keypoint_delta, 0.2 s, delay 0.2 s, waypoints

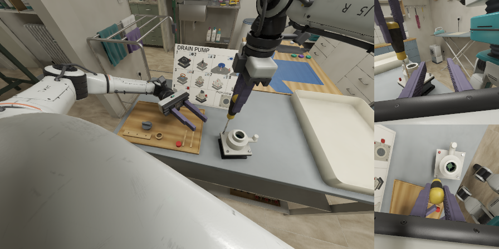R 162 291 308, 0 100 0, -3 0 -100, 29. L 43 363 288, 68 5 -73, -74 0 -68, 50. Base. Head 32 52. Camera 527, 0 79 61, 100 0 0

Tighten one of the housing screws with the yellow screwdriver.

R500500500480501485519500513 L501500501499500499499500499 B499500500
